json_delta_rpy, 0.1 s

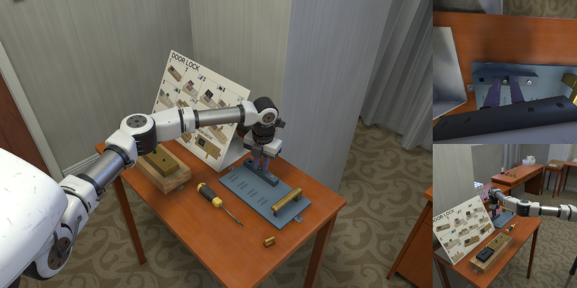R 864 -213 49, 0 0 -100, -9 -100 0, 20. Base. Camera 79 -504 865, 65 38 -65, 48 -88 -4

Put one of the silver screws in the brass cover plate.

{"arm": {"position": {"x": -0.2, "y": -0.2, "z": -0.5}, "grip": 0.00}}
